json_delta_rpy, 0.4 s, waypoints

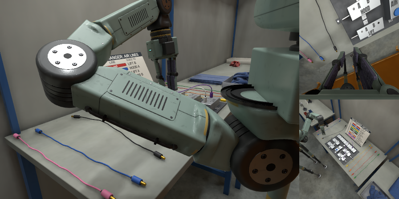R 423 -266 210, -14 2 -99, -77 -63 10, 24. Base. Camera 339 345 362, 22 -93 -31, -97 -22 -2

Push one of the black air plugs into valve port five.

{"arm": {"position": {"x": 27.3, "y": 77.6, "z": -69.8}, "rotation": {"roll": 13.5, "pitch": 21.9, "yaw": 12.8}}, "base": {"forward": -0.1, "left": -0.1, "turn_left": 0.0}}
